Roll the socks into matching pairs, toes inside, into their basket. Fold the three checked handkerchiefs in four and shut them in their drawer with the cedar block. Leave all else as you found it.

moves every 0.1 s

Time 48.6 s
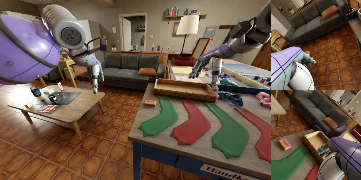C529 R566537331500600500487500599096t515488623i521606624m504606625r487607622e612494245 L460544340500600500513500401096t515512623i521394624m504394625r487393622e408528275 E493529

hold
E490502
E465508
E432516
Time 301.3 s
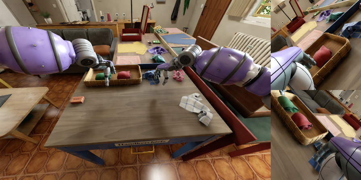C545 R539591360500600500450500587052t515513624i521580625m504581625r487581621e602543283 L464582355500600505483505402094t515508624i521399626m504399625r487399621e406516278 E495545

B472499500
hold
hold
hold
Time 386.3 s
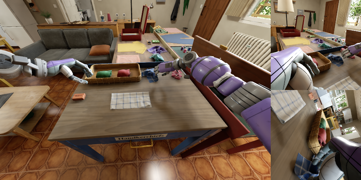C545 R546598387495584555401490506029t515525624i521569625m504569625r488569622e588555291 L445564333565576502482517403033t515477624i521429625m504429625r487429622e378526241 E495545

hold
R500505502t500501500i500501500r500497500
R500510505501500500500t501506499i500498500m500499500
R499512506t500502500i500499500m500498500
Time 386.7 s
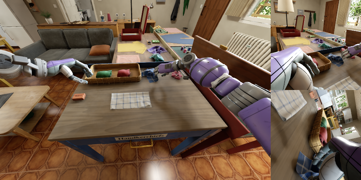C545 R546601388495583555401490506026t515528624i521568625m504568625r488567622e586556291 L445564333565576502482518403033t515477624i521429625m504429625r487429622e378526241 E495545

R499511506501500500500t500503500m500499500
R499510506t500508498i500496499m500497499
R499510505501500500500t500501500i501500500m501500500
R500510505t500505499i500496500m500498500
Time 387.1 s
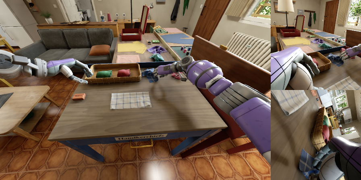C545 R546605390495583556401490506019t515532623i521566625m504566625r488566622e582557293 L445564333565576502482518403033t515477624i521429625m504429625r487429622e379526241 E495545

R499511506501500500500t500495502i500501501m500500501
R499511506502500500500t500501500i500499500m500499500r500496500
R499510505t500496501i500501500r499500500
R500507503r500501500
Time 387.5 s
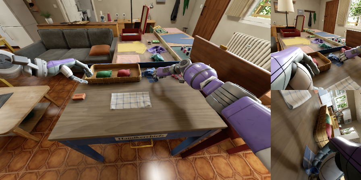C545 R545610393494582558401489505020t515530624i521565625m504566625r487565622e576559295 L445564333565576502482517403033t515477624i521429625m504429625r487429622e378526241 E495545

Rr500502500
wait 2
Rt500503500i500498500m500498500r500497500
Rt500505500i500496500m500496500r500494500
Rt500505500m500496500
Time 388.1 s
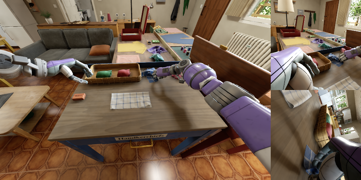C545 R545610393495582558401490506019t515530624i521564625m504564625r488564622e575559295 L445564333565576502482517403033t515477624i521429625m504429625r487429622e378526241 E495545

Rt500505500i500496500m500496500r500494500
Rt500504500i500496500m500496500r500494500
Rt500504500i500496500m500496500r500494500
Rt500505500i500496500m500496500r500494500
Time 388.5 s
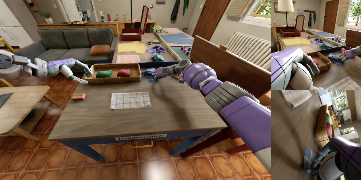C545 R545610393495582558401490506008t515536625i521559625m504559625r487556622e575559295 L445564333565576502482517403033t515477624i521429625m504429625r487429622e378526241 E495545

Rt500505500i500495500m500496500r500494500
Rt500505500i500495500m500496500r500494500
Rt500505500i500495500m500495500r500494499
Rt500506500i500495500m500495500
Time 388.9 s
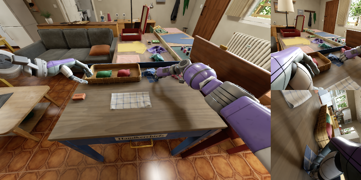C545 R545610393495582558401490506000t515541625i521554626m504554625r487549622e575559295 L445564333565576502482517403033t515477624i521429625m504429625r487429622e378526241 E495545

Ri500494499m500495500
Rt500506499i500493498m500495500r500499500
Rt500505499i500496499m500499500
Rt500513496i499491497m500496498
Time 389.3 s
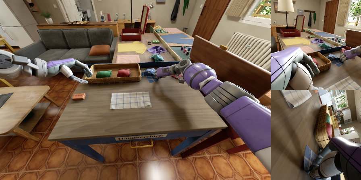C545 R545610393495582558401490506000t515541626i522553626m504550626r487547621e575559295 L445564333565576502482518403033t515477624i521429625m504429625r487429622e378526241 E495545

Rt501520493i498488495m500494497
Rt502523491i498485494
Rm501493497
hold
hold
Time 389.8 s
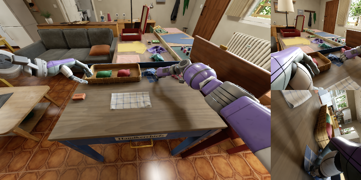C545 R545610393495582558401490506000t515543625i521552626m504549626r487547621e575559295 L445564333565576502482517403033t515477624i521429625m504429625r487429622e378526241 E495545

R500493498
R500486497
R501484496
R500484496
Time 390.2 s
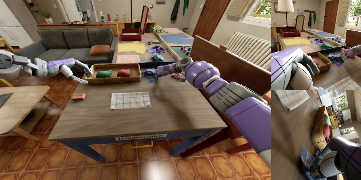C545 R545605392495582558401490506000t515543625i521552626m504549626r487547621e579558294 L445564333565576502482518403033t515477624i521429625m504429625r487429622e378526241 E495545

R501484497
R500484497e512491497
R500484497e511491497
R500483496
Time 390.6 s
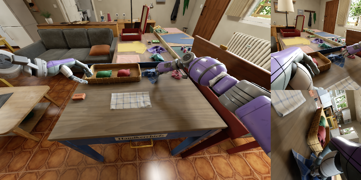C545 R545598390495581558401490506000t515543625i521552626m504549626r487547621e585555292 L445564333565576502482517403033t515477624i521429625m504429625r487429622e378526241 E495545

R500484496
R501485497
R500490498
hold
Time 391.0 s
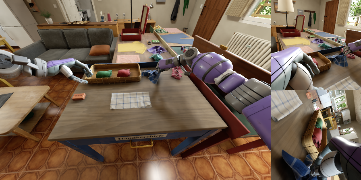C545 R545592389495582558401490506000t515543625i521552626m504549626r487547621e588553291 L445564333565576502482518403033t515477624i521429625m504429625r487429622e378526241 E495545

hold
hold
hold
R499488497497504502500
R498476493494507505500
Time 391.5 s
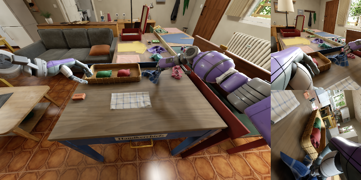C545 R545589388495583555401488510000t515543625i521552626m504549626r487547621e588552291 L445564333565576502482517403033t515477624i521429625m504429625r487429622e378526241 E495545

R498471492494508506500
R497471492494509506500
R497472492493509506500
R497471491493508506500t502521492
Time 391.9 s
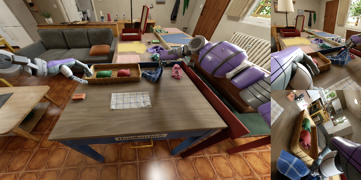C545 R544577384494588548405481524000t515544625i521552626m504549626r487547621e593547289 L445564333565576502482518403033t515477624i521429625m504429625r487429622e378526241 E495545

R497472491493508506500e509485496
R498471492494508507500e509484496
R498471492494508507500
R497472491493508506500
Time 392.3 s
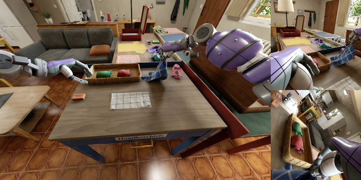C545 R543565380491591540411475537000t515544625i521552626m504549626r487547621e597541288 L445565333565576502482517403033t515477624i521429625m504429625r487429622e378526241 E495545

R496474491495508506500
R494476490497508506500
R493477489497507506500
R494477490497507506500
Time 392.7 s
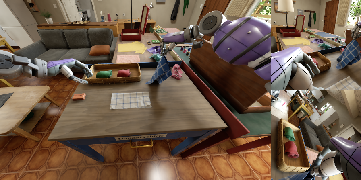C545 R540554375487592536418470549000t515544625i521552626m504549626r487547621e600537286 L445565333565576502482517403033t515477624i521429625m504429625r487429622e378526241 E495545

R494477490497507506500
R493477489497507506500
R493477489497507506500
R493477489497507506500
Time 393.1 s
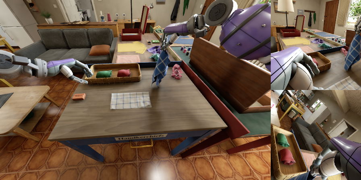C545 R537544371483593534427465559000t515544625i521552626m504549626r487547621e602534284 L445564333565576502482517403033t515477624i521429625m504429625r487429622e378526241 E495545

R493477490497507506500e505488495
R493478489497507506500e505488495
R490484487498507505500
R486491486498507504500
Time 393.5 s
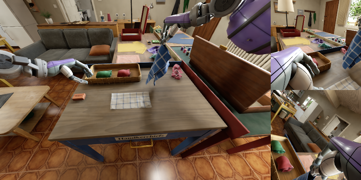C545 R533536365479592533437462567000t515544625i521552626m504548626r487547621e604530283 L445565333565576502482517403033t515477624i521429625m504429625r487429622e378526241 E495545

R484493485499508504500
R484493485499508505500
R485493485498507505500
R485493485498507504500
